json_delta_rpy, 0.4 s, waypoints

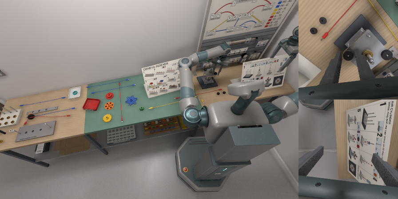R 484 -472 346, 0 0 -100, 100 0 0, 128. L 603 -105 157, 0 0 -100, 47 88 0, 34. Base. Camera -378 445 1192, 58 6 -82, -2 -100 -8

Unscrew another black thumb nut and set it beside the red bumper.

{"right": {"position": {"x": 0.1, "y": -0.1, "z": -0.1}}, "left": {"position": {"x": 0.5, "y": -0.1, "z": -0.1}, "rotation": {"roll": 0.1, "pitch": -0.3, "yaw": -8.8}}}
